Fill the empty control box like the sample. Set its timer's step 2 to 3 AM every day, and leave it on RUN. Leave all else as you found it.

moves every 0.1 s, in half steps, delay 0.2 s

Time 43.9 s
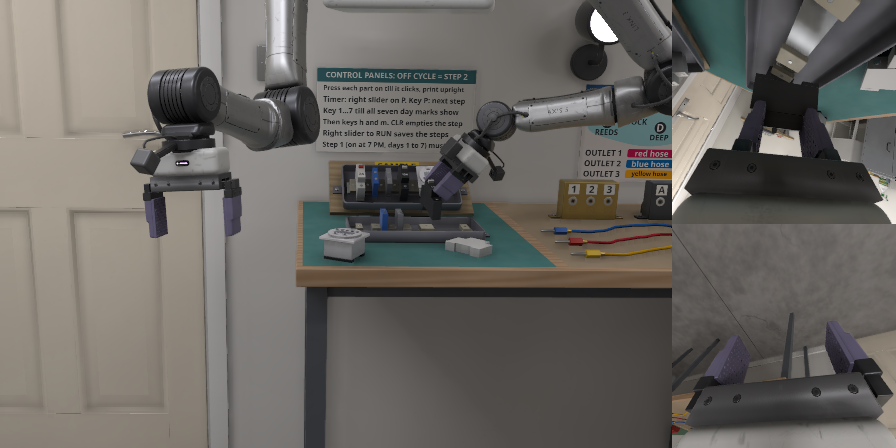C514 R453566485507599490402509518094e479534565 L550575617437578503515516402044e651518584

L484524508482512502500
L495520504492506501500
L498512501
L500506500
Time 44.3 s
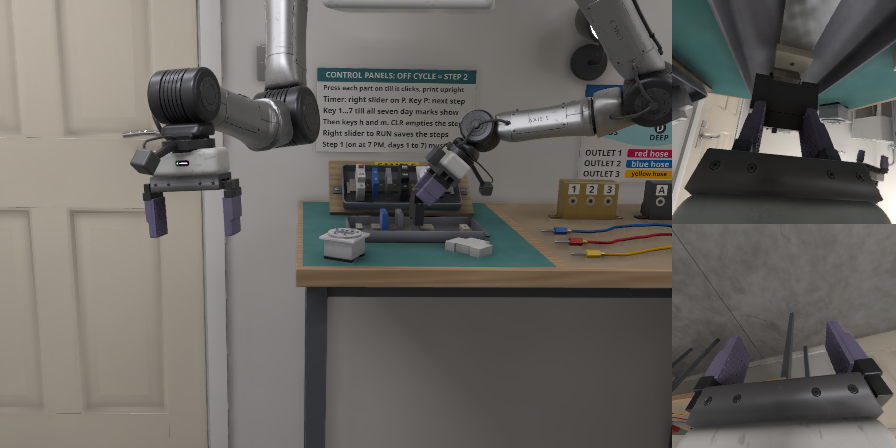C514 R453566485507599490402509518094e479534565 L545580619436577497504500400044e646522587

hold
hold
L500500500
hold
hold
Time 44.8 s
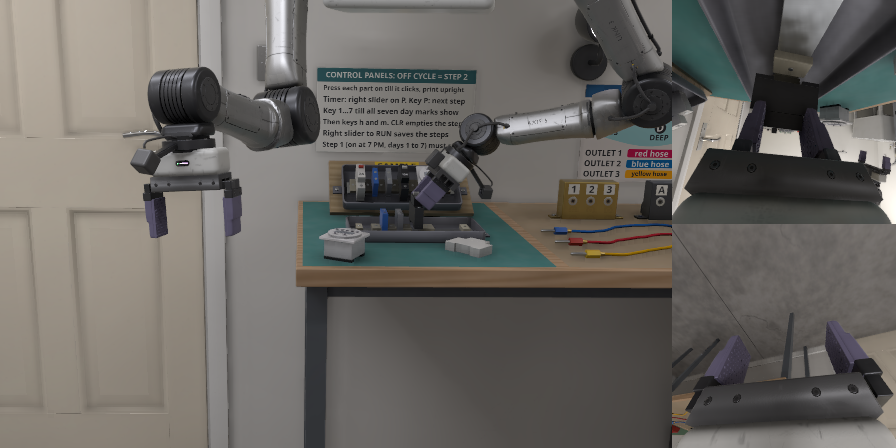C514 R453566485507599490402509518094e479534565 L545581619436577497504500400044e646522587

L501502502
L501506502
L501510502500502500500
L500512500
L500514500
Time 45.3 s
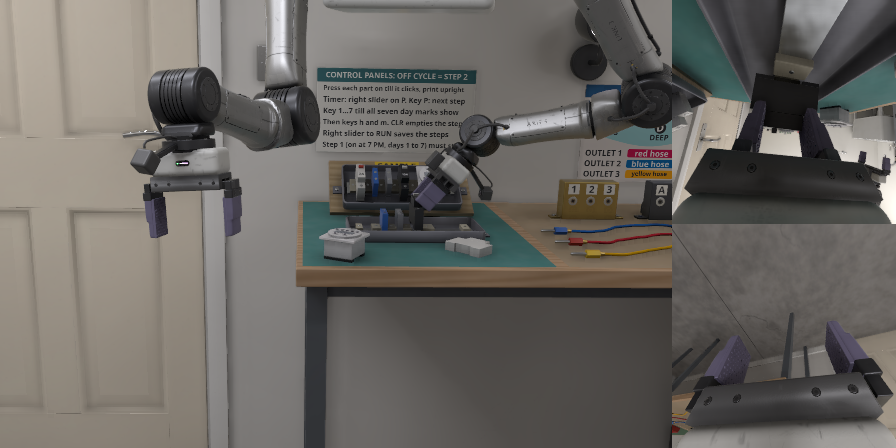C514 R453566485507599490402509518094e479534565 L545583620436577498503500400044e645522587

L502516499
L502514499
L502514499e495504493
L504514499
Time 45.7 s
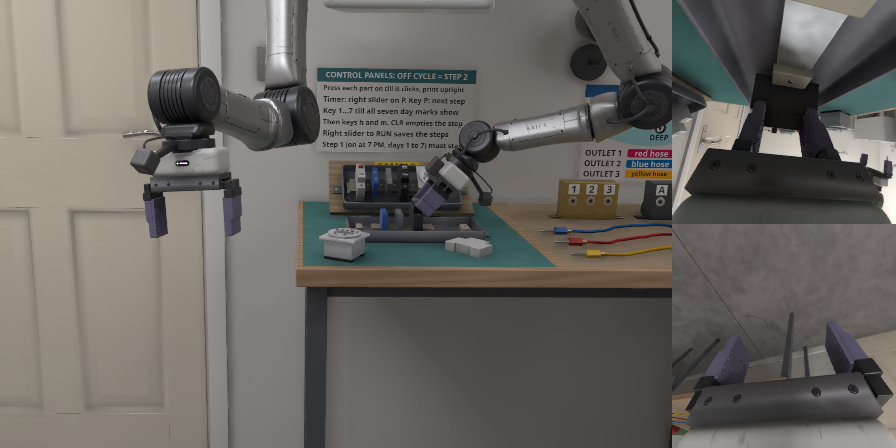C514 R453566485507599490402509518094e478534565 L545586620436577498503500400044e645523587

L505516496501500496500
L507518495500500494500
L508522493499500492500
L510524492
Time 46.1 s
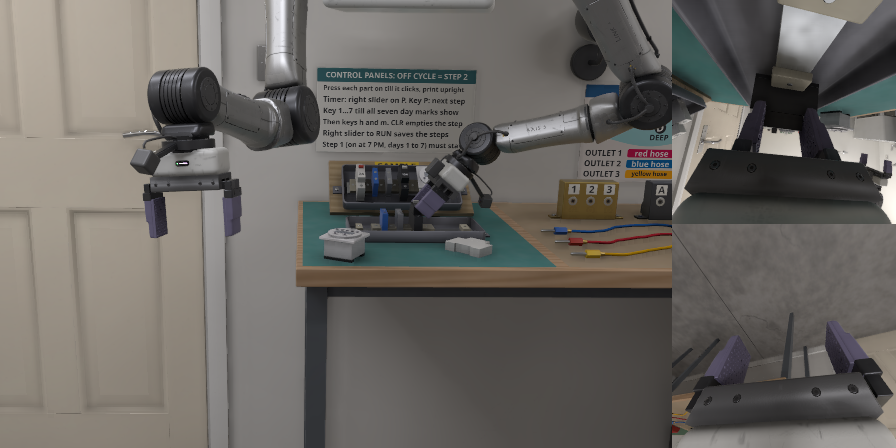C514 R453566485507599490402509518094e478534565 L545586620436576498503500400044e644523586

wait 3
L510522492
L509516495500500494500
L507510495501500496500
L504504499499500498500
L502500499
L502496499500500500500
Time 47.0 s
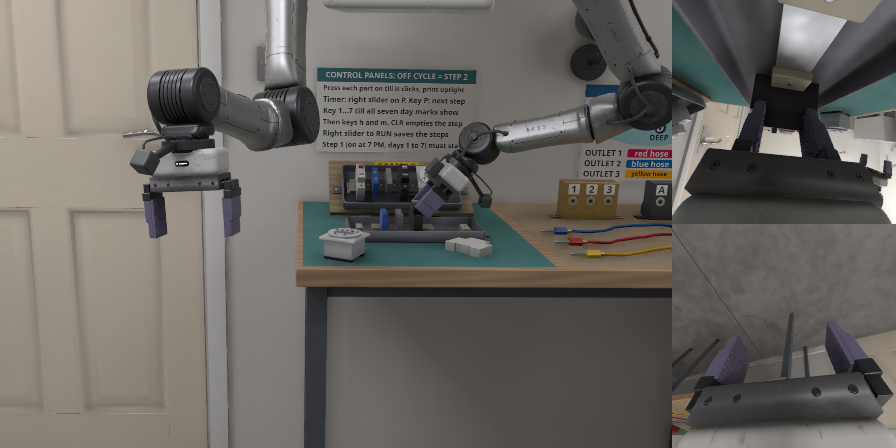C514 R453566485507599490402509518094e478534565 L545586620436577498503500400044e644523587

hold
hold
L502500499
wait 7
L500500500500500500510
hold
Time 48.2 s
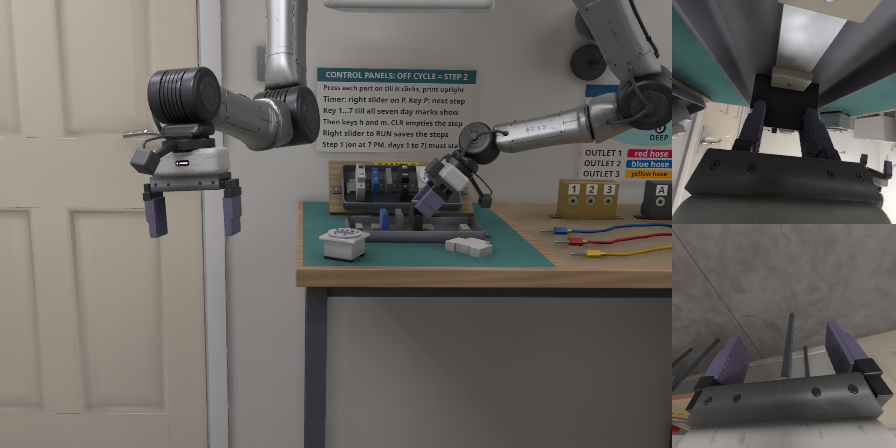C514 R453566485507599490402509518094e479534565 L545586620436577498503500400044e644523587

hold
hold
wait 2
L500498500
L500490500
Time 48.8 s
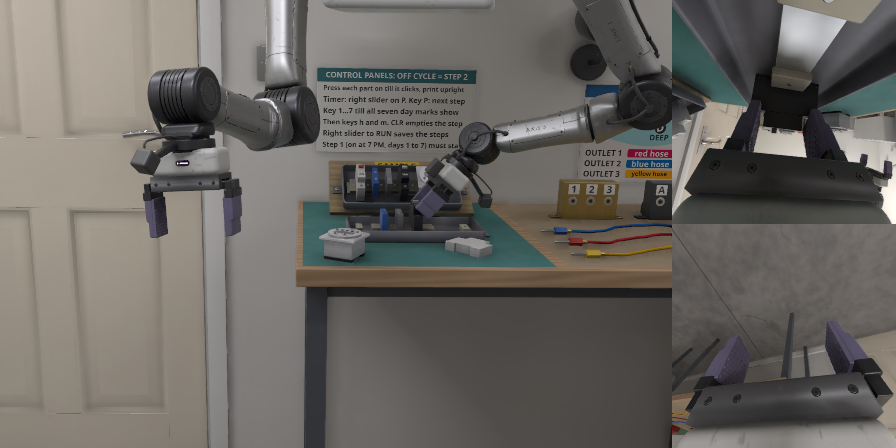C514 R453566485507599490402509518094e479534565 L545586620436577498503500400054e644523587

L502480499500500500540
L504468499496504499500
L504462494489510498500
L506464487479520495500
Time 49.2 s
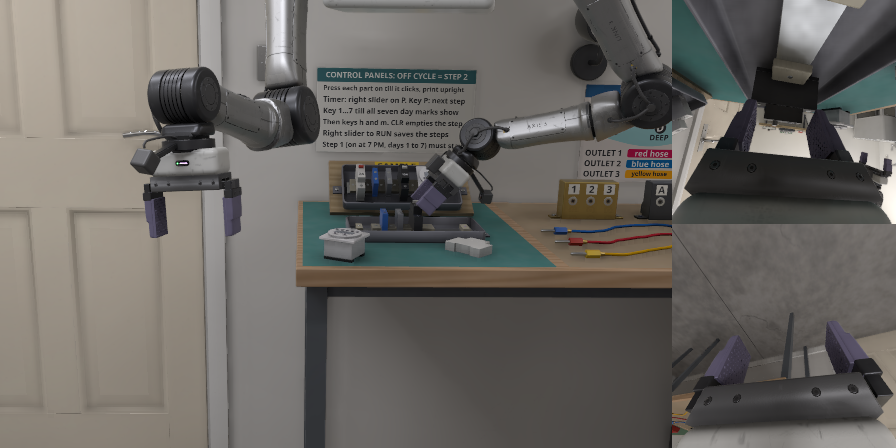C514 R453566485507599490402509518094e479534565 L546582619436577498502498400072e646522586

L508470480470528493500
L510480475461534492500
L514490472457540492500
L515494469454542489500e498504463
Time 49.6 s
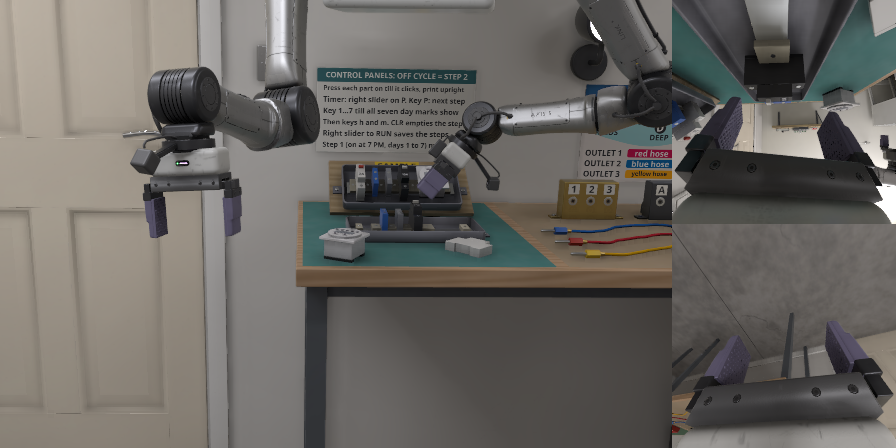C514 R453566485507599490402509518094e479534565 L548575616438578493482478404094e647521582

L515496469453544487500
L514500472457544485500
L515502471457544485500
L513504470457544485500
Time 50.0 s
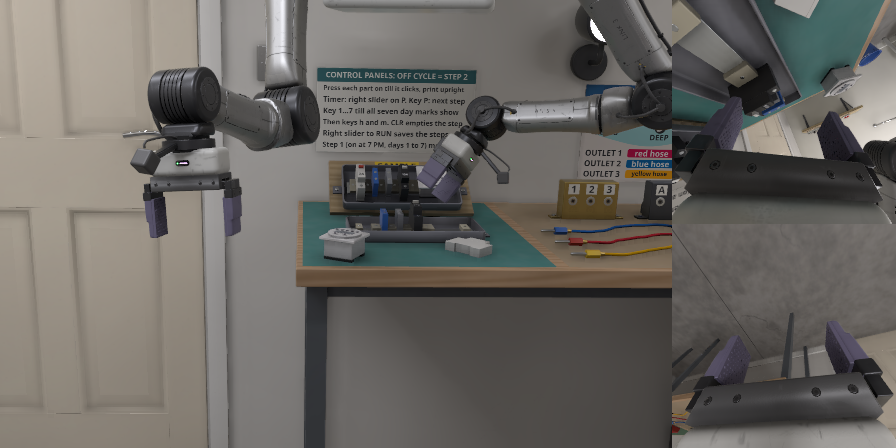C514 R453566485507599490402509518094e479534565 L551574609442580486450452428094e647522575

L513504470458544483500
L514506472460544482500e491504467
L515508471459544480500e490504465
L515508469459544480500
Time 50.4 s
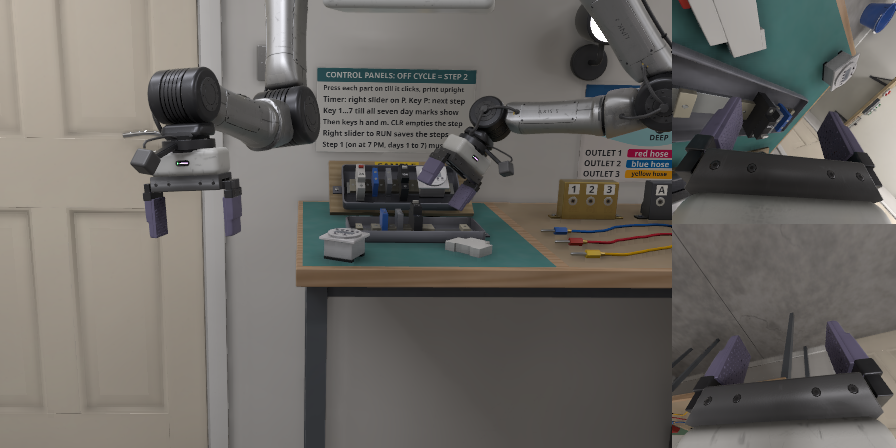C514 R453566485507599490402509518094e479534565 L554575603446582479426442467094e646522568

L514510472460544478500
L515512471462544477500
L513514470462546477500
L515516469464546475500
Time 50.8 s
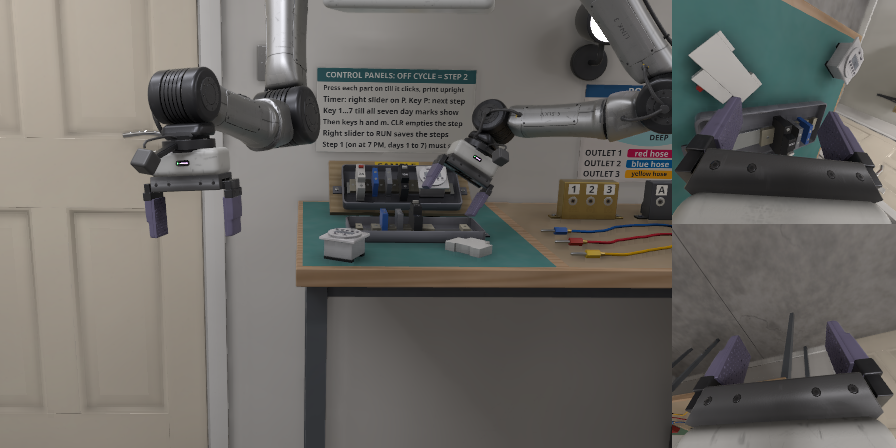C514 R453566485507599490402509518094e479534565 L557577596451582471413452511094e644523561

L515518471463544473500e482504468
L515522471465544472500
L514524472467542473500
L511526477473536478500
